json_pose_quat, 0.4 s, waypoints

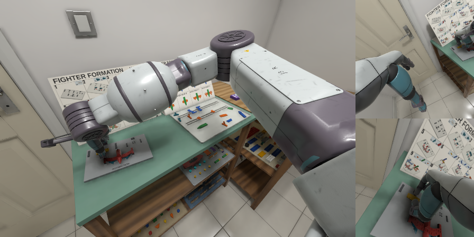R 729 -2 17, 0 0 -100, 99 -14 0, 7, tips 24 39 133, 27 77 136, 9 56 86. L 540 344 244, 0 0 -100, -100 0 0, 119, tips 22 14 152, 30 -130 154, 6 -130 154. Base. Head -34 36. Camera 250 -50 448, 68 -45 -58, -55 -83 0
{"right": {"position": [0.729, -0.002, 0.017], "rotation": [0.000, -0.756, -0.655, 0.002], "gripper": 0.007, "thumb": [0.024, 0.039, 0.133], "index": [0.027, 0.077, 0.136], "middle": [0.009, 0.056, 0.086]}, "left": {"position": [0.540, 0.344, 0.244], "rotation": [0.000, -0.707, 0.707, 0.000], "gripper": 0.119, "thumb": [0.022, 0.014, 0.152], "index": [0.030, -0.130, 0.154], "middle": [0.006, -0.130, 0.154]}, "base": [0.000, 0.000, 0.000], "head": [-0.587, 0.623]}

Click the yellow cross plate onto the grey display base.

{"right": {"position": [0.729, -0.001, 0.017], "rotation": [0.000, -0.756, -0.654, 0.003], "gripper": 0.000, "thumb": [0.024, 0.045, 0.133], "index": [0.026, 0.072, 0.136], "middle": [0.009, 0.055, 0.093]}, "left": {"position": [0.541, 0.345, 0.244], "rotation": [-0.001, -0.707, 0.707, 0.000]}, "head": [-0.585, 0.624]}
